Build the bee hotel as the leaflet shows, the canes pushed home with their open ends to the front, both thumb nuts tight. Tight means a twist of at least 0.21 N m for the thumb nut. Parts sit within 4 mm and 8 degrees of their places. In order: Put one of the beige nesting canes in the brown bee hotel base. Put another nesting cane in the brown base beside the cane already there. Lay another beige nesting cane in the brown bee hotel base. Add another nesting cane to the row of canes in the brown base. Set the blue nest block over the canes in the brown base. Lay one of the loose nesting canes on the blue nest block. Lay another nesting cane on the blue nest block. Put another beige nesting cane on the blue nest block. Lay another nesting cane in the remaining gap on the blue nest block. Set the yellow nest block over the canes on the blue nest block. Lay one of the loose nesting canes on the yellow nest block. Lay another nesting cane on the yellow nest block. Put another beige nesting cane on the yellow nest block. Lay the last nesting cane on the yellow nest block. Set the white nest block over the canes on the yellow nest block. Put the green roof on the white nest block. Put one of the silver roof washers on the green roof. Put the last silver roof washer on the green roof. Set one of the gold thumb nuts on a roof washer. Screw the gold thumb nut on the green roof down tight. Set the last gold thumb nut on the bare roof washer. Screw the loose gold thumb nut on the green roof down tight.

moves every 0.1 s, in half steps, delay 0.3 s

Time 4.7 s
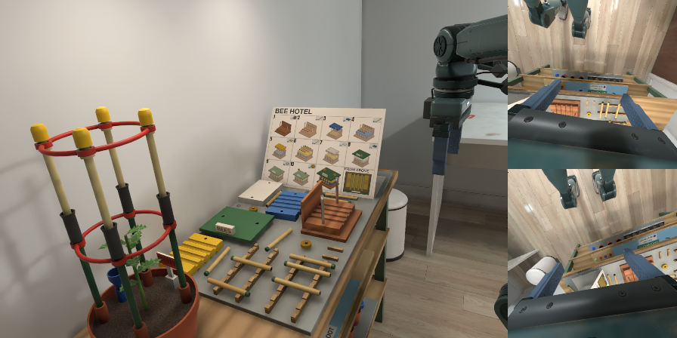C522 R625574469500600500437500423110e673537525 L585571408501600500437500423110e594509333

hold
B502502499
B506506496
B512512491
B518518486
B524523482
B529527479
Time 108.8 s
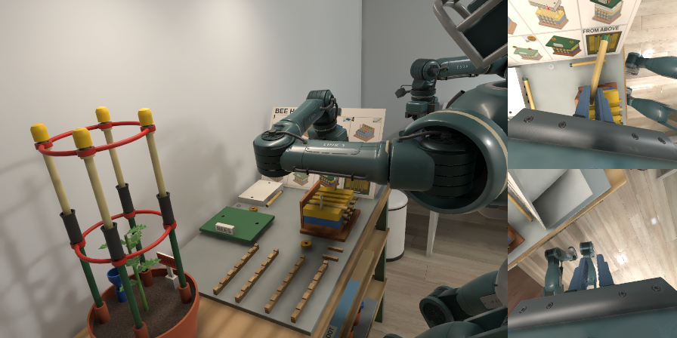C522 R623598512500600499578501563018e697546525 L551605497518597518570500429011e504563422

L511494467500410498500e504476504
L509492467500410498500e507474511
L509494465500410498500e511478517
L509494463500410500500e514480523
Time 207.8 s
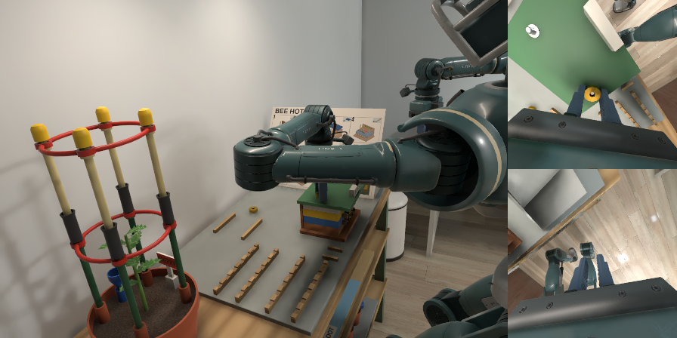C522 R626598512500600499580501560018e701546523 L534611461501600498500498400027e495558397

hold
L500504500500520500500
L500504500500540500500
L500504500502548500500
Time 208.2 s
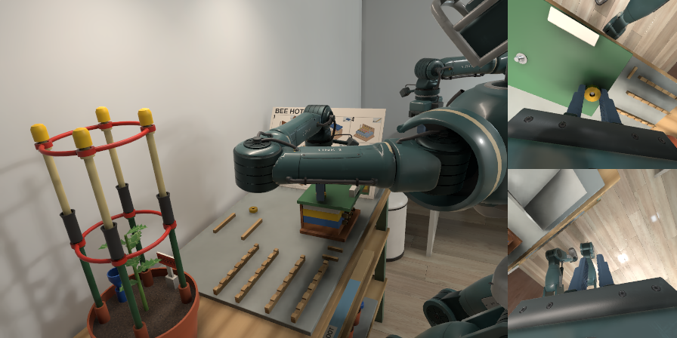C522 R626598512500600499580501560018e701546523 L534611461501600498472499404027e495558397

L500504500502548500500
L500504500500530498500
L500504500500512498500
hold
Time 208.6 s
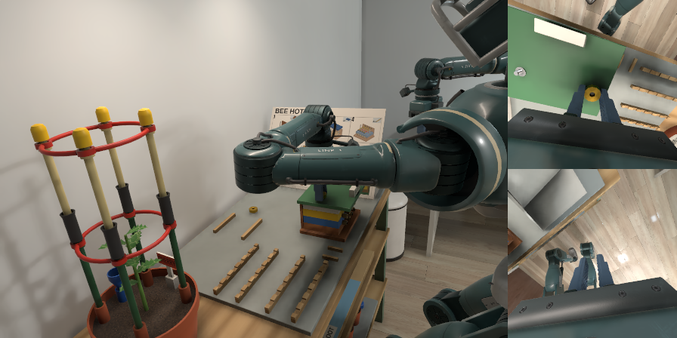C522 R626598512500600499580501560018e701546523 L533611461501600499451499413027e495559397

hold
L500504500500516500500e502494502
L500504500500532500500
L500504500500540500500
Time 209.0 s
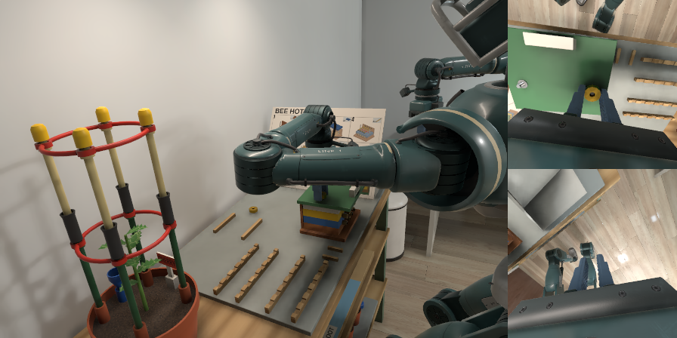C522 R626598512500600499580501560018e701546523 L533611461501600499440500420027e495559397

L500504500500540500500
L500504500500526500500
hold
hold
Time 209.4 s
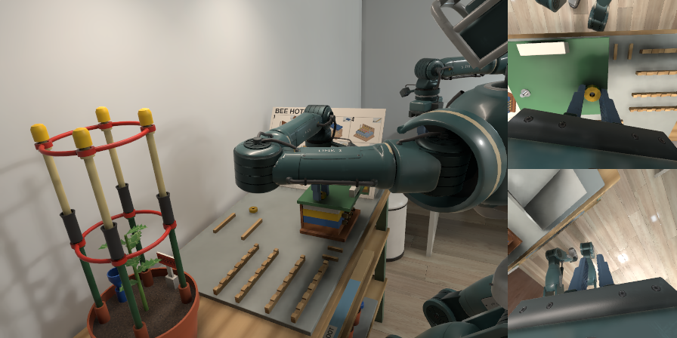C522 R626597512500600499580501560018e701547523 L533611461501600499424500435027e495559397

L500504500500524498500
L500504500500542498500
L500504500500532500500
hold
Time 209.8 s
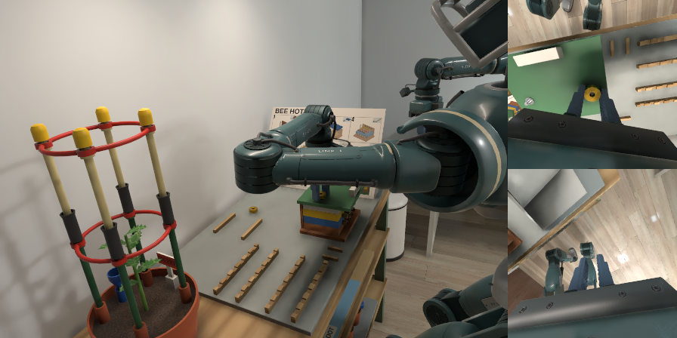C522 R626597512500600499580501560018e701547523 L533611461501600499418500443027e495559397

hold
L500504500500502500511
hold
hold
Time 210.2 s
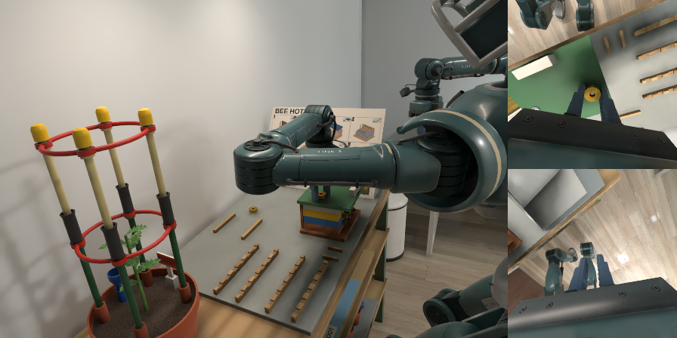C522 R626598512500600499580501560018e701547523 L533611461501600499409500457027e495559397

hold
hold
hold
L494470506500496500504
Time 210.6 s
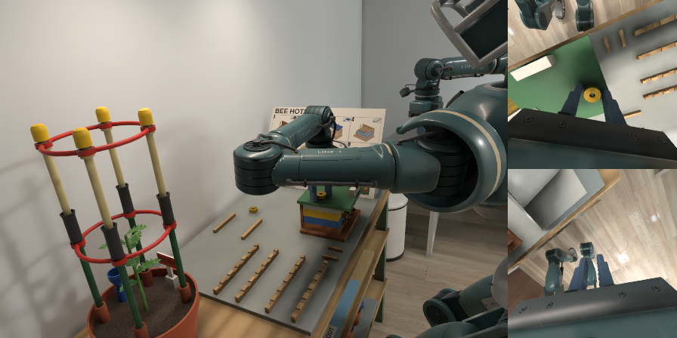C522 R626598512500600499580501560018e701547523 L533612461501600499409500458038e495560397

L485448515500484500500
L463468535500456500500
L440508554500428500500e502498520
L427532563500416500500e502502522
L425536566502412500500
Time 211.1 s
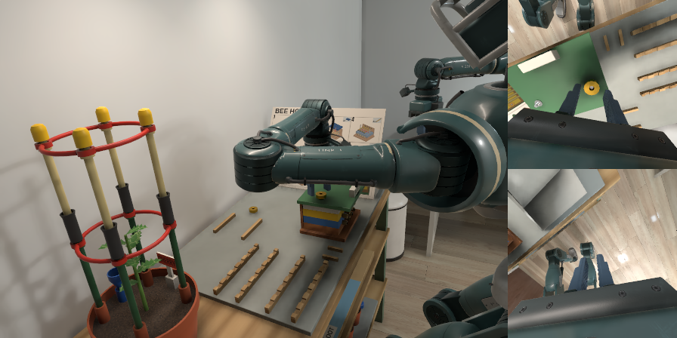C522 R626597512500600499580501560018e701547523 L532606462501600499411500454042e495557398

L423538566502412502500
L423538566502412502500
L423538566502412502500
L424536568502412502500
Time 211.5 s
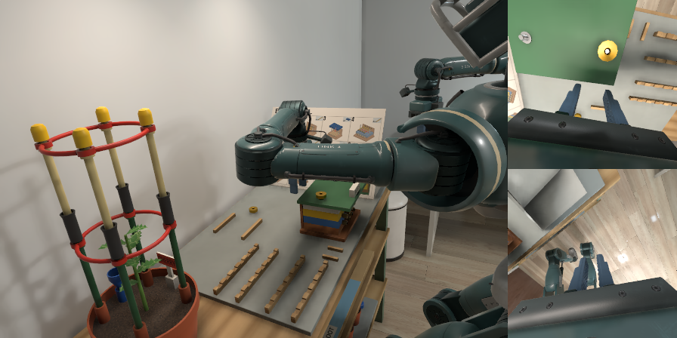C522 R626598512500600499580501560018e701546523 L516611476502600499457500410042e496559405

L423538568502410502500
L425538566502412502500
L431534559502420502500
L442528552502434502500
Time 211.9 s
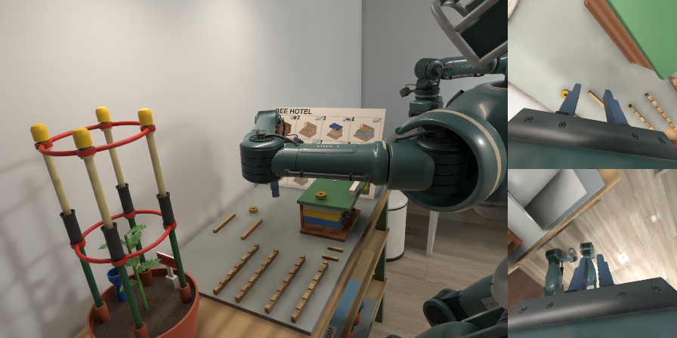C522 R626597512500600500580501560018e701546523 L502618488501600499512499401042e498561413

L465518531502462502500
L487506511
hold
L500500500500500500500
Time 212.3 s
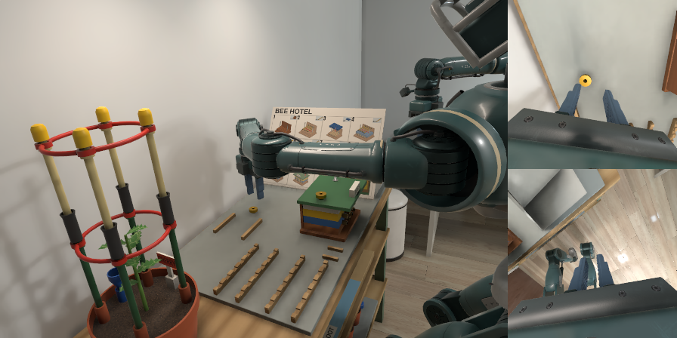C522 R626598512500600500580501560018e701546523 L487625499501600500564499423042e503565427

hold
hold
L500528502500498500500
L500556502
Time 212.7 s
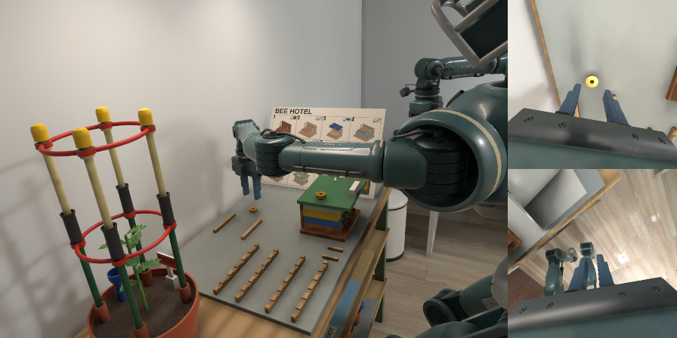C522 R626597512500600499580501560018e701546523 L486626501500600500569500427042e504566428

L500564502500498500500
L500548502
L500532500
L500520500
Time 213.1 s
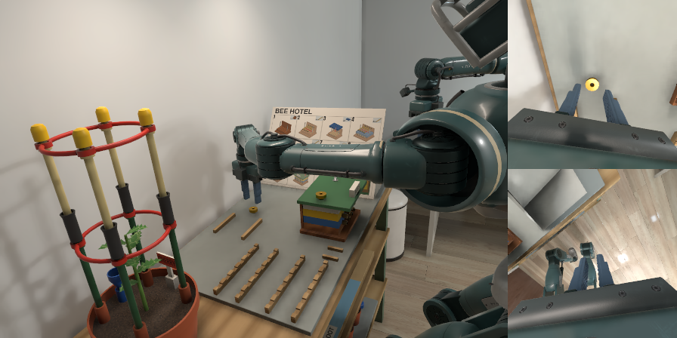C522 R626598512500600499580501560018e701546523 L486632501500600500570499428042e505568429

hold
hold
L500500500500500500460
L500500500500500500460
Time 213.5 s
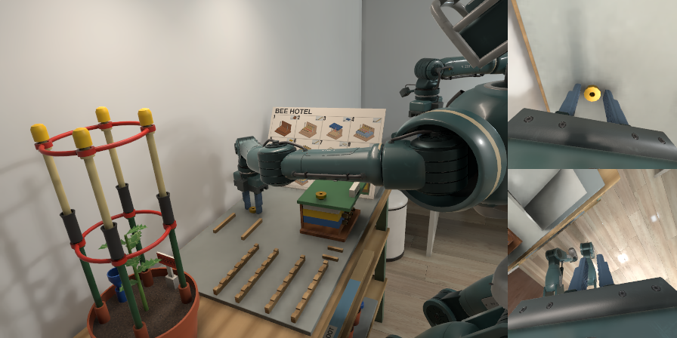C522 R626598512500600499580501560018e701546523 L486639501500600500570500429042e506572430

L500500500500500500461
hold
hold
hold
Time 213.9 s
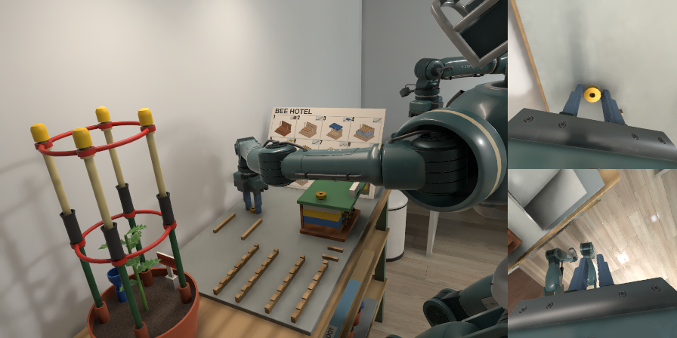C522 R626598512500600499580501560018e701546523 L486640501500600500570500429029e506572430

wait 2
L508470499500490500500
L520442496500474500500
L541438489502448500500e482460477
L559454485500424500500
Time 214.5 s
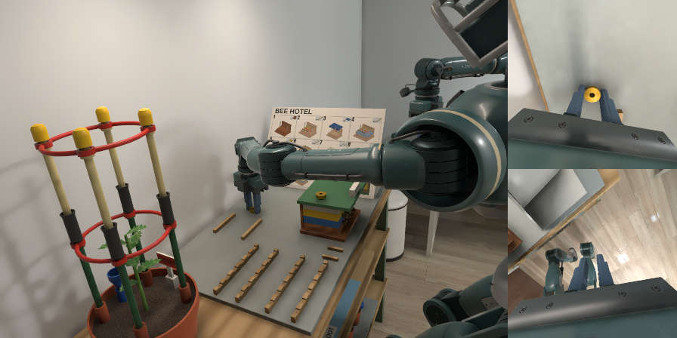C522 R626598512500600499580501560018e701546523 L486639501500600500570500429028e506572430

L568460483500412498500
L571460485500408498500
L571460485500408498500
L571462483500408500500
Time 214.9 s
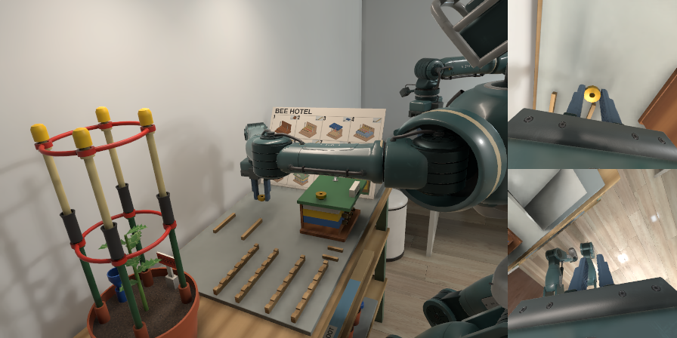C522 R626597512500600499580501560018e701546523 L495628499500600500593500464028e503565426

L569462483500410500500
L571460483502408498500
L569460485502408498500
L568462483500408498500
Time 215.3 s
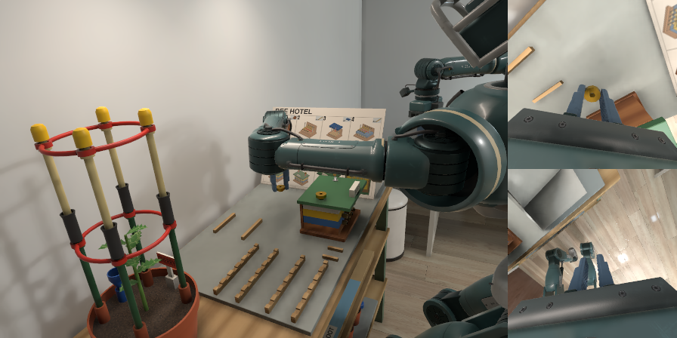C522 R626598512500600499580501560018e701546523 L510619496499600500596501529028e501561422

L569462485500408498500e507468509
L571460485500408498500e509466511
L571460485500408500500
L569462483500408500500
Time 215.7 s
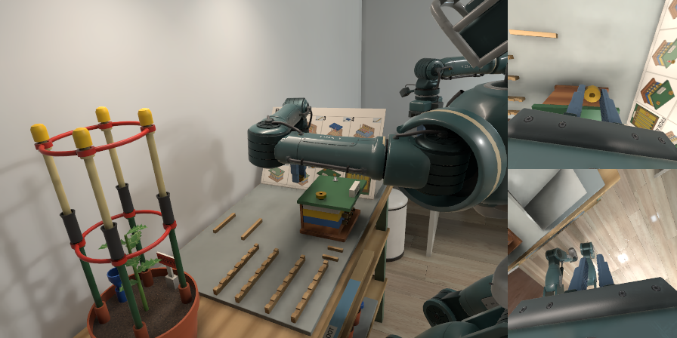C522 R626598512500600499580501560018e701546523 L525611493500600500558500582028e501557422

L569462483500408498500
L567466485500412498500
L553488488500428498500
L537512491500452500500
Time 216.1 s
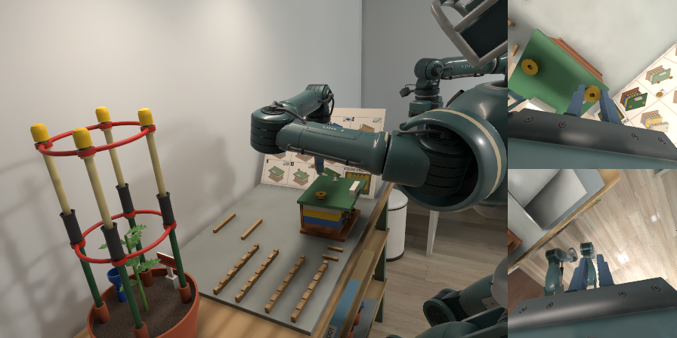C522 R626598512500600499580501560018e701546523 L540602490499600500495500600028e503551424

L518516495500474500500
hold
hold
hold
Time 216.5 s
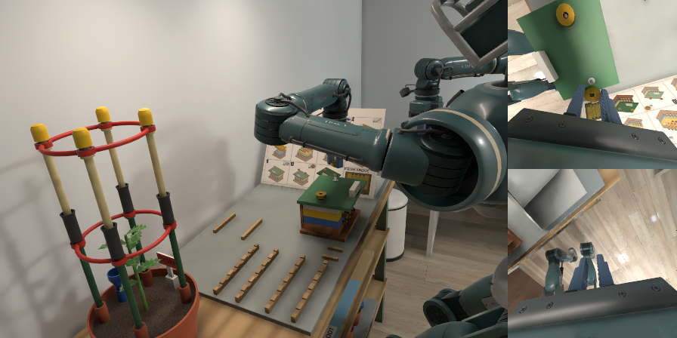C522 R626598512500600499580501560018e701546523 L550601488500600500452500588028e506547428

L496518498500500498500
L494536496498500498500
L494538496
L496526498
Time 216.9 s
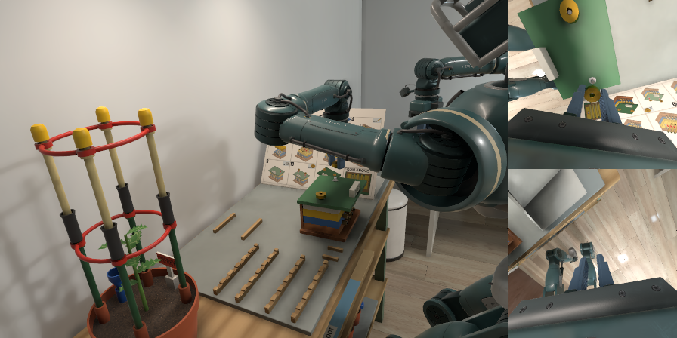C522 R626598512500600499580501560018e701546523 L551602488500600500450500587028e506547428

L498516500
L500510500
L500508500
L500508500500508500500
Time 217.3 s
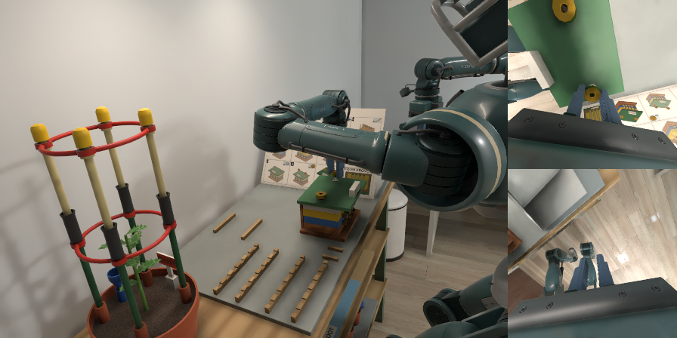C522 R626598512500600499580501560018e701546523 L549609487501600499450501587028e505551427

L502506500500548500500
L500504500500592500500
L500502502500616500500
L500502502500622500500e500508502
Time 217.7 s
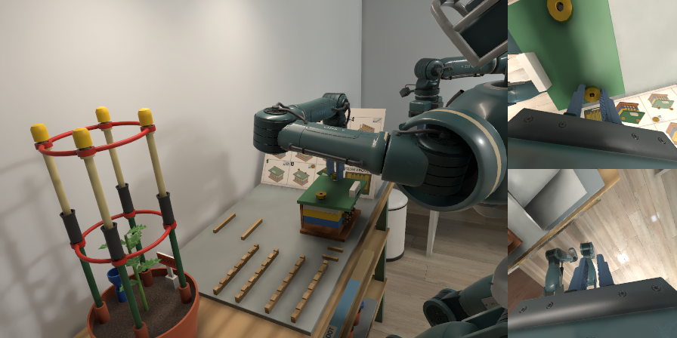C522 R626598512500600499580501560018e701546523 L549610487500600499456501590028e505552427

L500502502500622500500
L500502502500624500500
L502502502500622500500
L502502502500622500500
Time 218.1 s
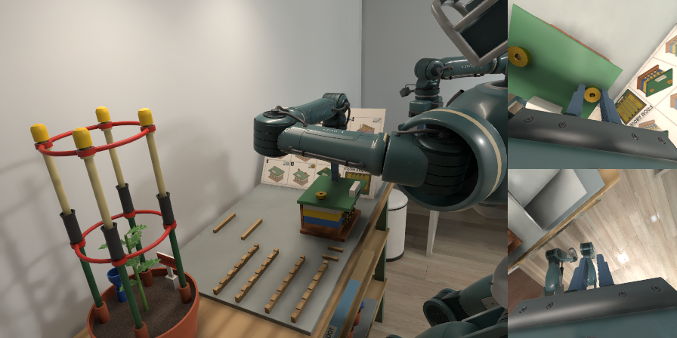C522 R626597512500600499580501560018e701546523 L549610488500600499535501594028e505554428

L502502502500620500500
L502502502500620500500e500500500
L502502500500620500500
L502502500500622500500
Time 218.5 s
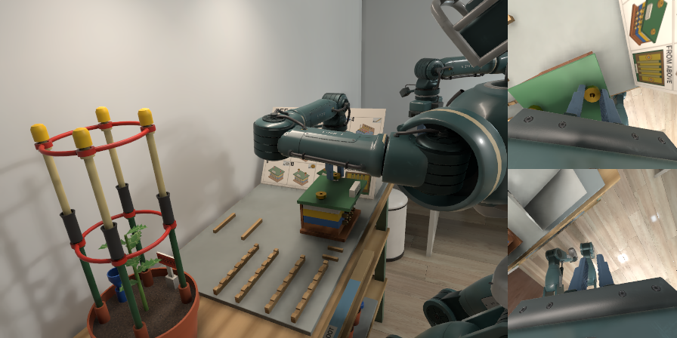C522 R626598512500600499580501560018e701546523 L550610488501600500595500532028e504556428

L502502500500622500500
L502502500500622500500
L502502500500620500500
L502502500500620500500
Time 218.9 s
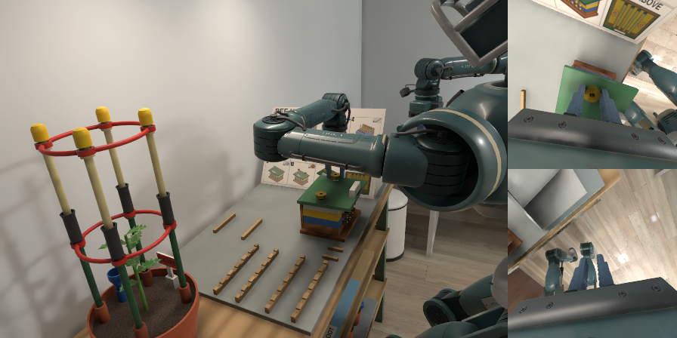C522 R626598512500600499580501560018e701546523 L550610488501600500585499448028e504556428

L502502500500620498500
L502502500500622498500
L502502500500622500500
L502502500500622500500e498500498
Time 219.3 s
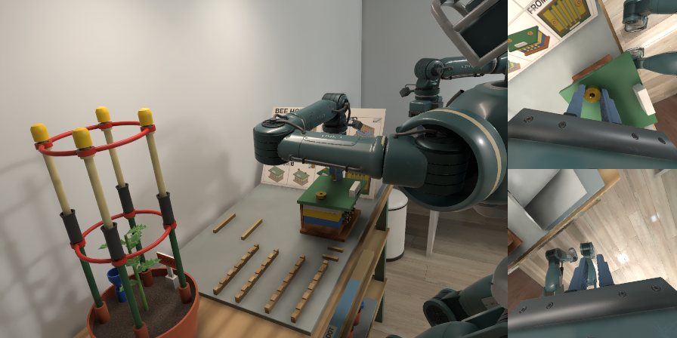C522 R626597512500600499580501560018e701546523 L550610487501600499515499401028e504558428

L500502500500620498500
L500502500500620498500
L500502500500622500500
L500502500502622500500
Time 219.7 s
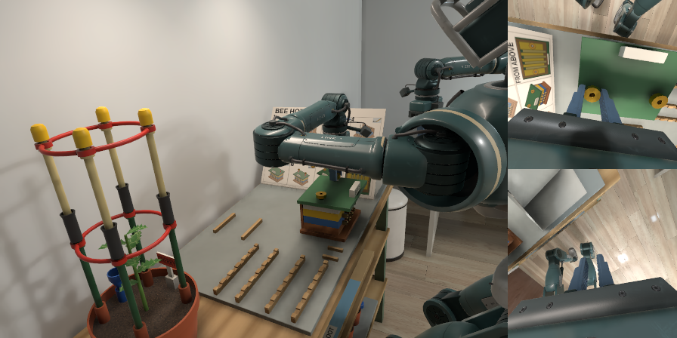C522 R626598512500600499580501560018e701546523 L550610487501600499434500425028e504560428

L500502500500622498500
L500500500500614500500
L500500500500572500500
hold
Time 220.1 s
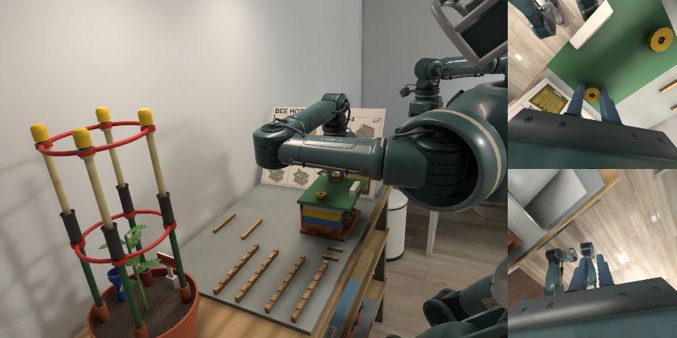C522 R626598512500600499580501560018e701546523 L550610487501600499400501503028e504561428

L502500500500504500500
hold
L502500500500500498510
L502500500500500498507
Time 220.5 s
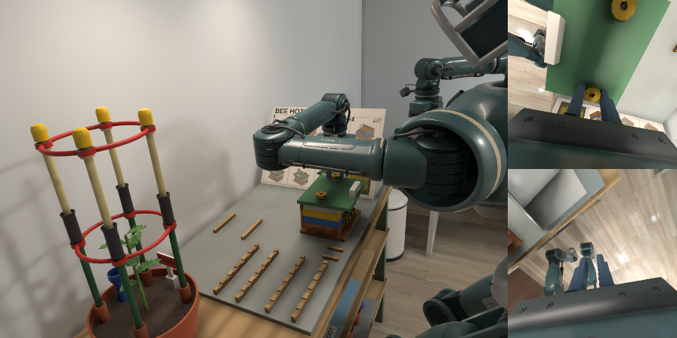C522 R626598512500600499580501560018e701546523 L549610487501600498410501544028e504562428

L500500500500500500500
hold
L498500500500492500500
L500500500500452500500
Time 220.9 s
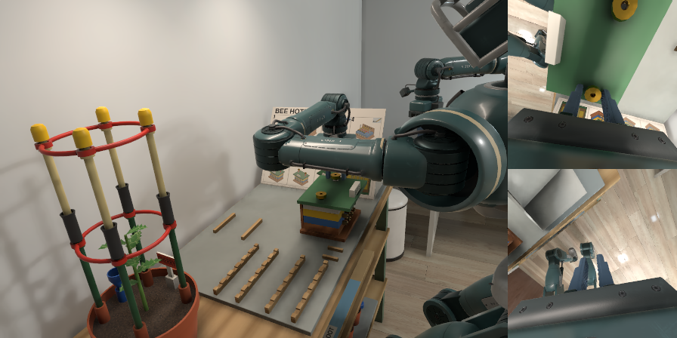C522 R626598512500600499580501560018e701546523 L550611487501600498411502545035e504562428

L500500500500410500500e502490502
L500500500500390502500
L500500500500384502500
L500502500500382500500
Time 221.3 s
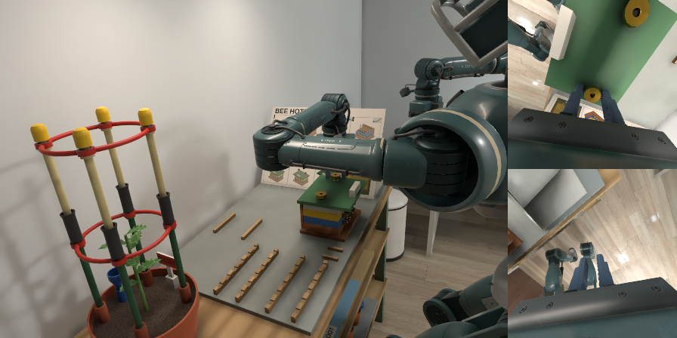C522 R626597512500600499580501560018e701546523 L550611487501600498403502523035e504562428

L500500500500384500500
L500500500500384500500e500490498
L500500500500384500500
L500500500500384500500
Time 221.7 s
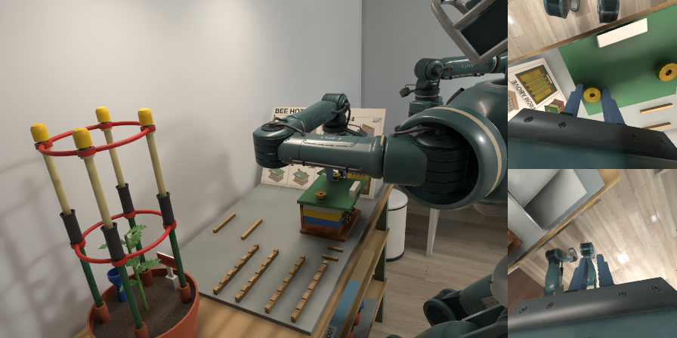C522 R626598512500600499580501560018e701546523 L550611487501600499424500435035e504560428

L500500500500384500500
L500500500500382500500
L500500500500384502500
L498500500500384502500
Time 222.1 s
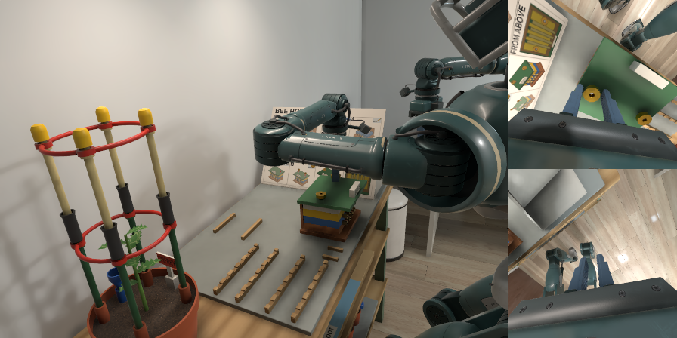C522 R626597512500600499580501560018e701547523 L550611487501600499488499401035e504559428

L500500500500384500500e500486498
L500500500500382500500
L500500500500384500500
L500500500500384500500
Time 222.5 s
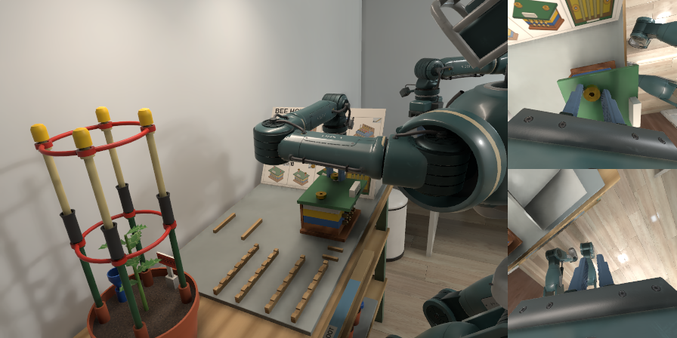C522 R626598512500600499580501560018e701547523 L550611487501600499566498425035e504558428

L500500500500382500500
L500500500500382502500
L500500500500384502500
L500500500500384500500e502488500
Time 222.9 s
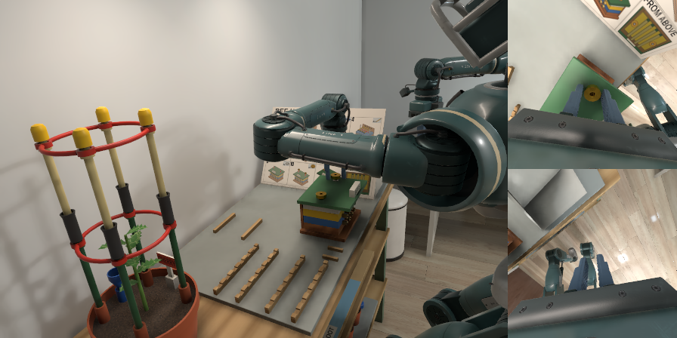C522 R626598512500600499580501560018e701546523 L550611487501600499600499500035e504556428

L500500500500384500500
L500500500500384500500
L500500500498384500500
L500500498498384500500
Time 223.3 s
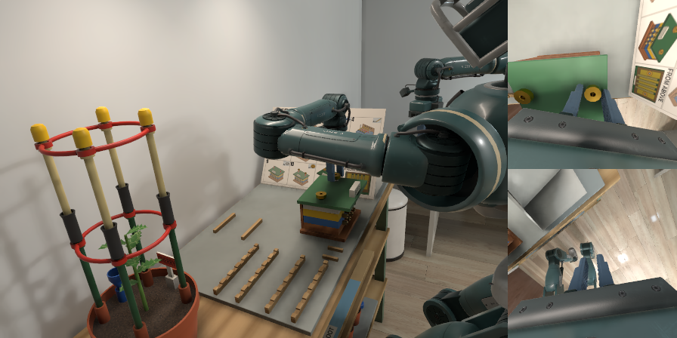C522 R626598512500600499580501560018e701546523 L550611487501600499567500575035e504555428

L500500500500392502500
L500500500500432502500
L500500500500472500500
hold
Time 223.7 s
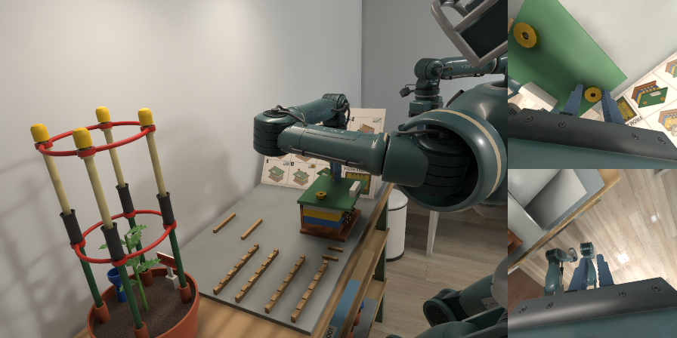C522 R626598512500600499580501560018e701546523 L550611487501600498489502599035e505553428

hold
L500500502500502500487
L500500502500510500500
L500500502500548500500
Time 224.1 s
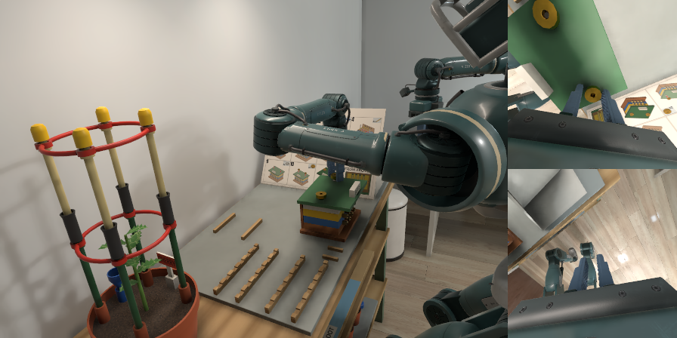C522 R626598512500600499580501560018e701546523 L550611487501600499468502595035e505553428

L500500500500590500500e500498500
L500500500500610500500
L500500500500616500500
L500500500500616498500
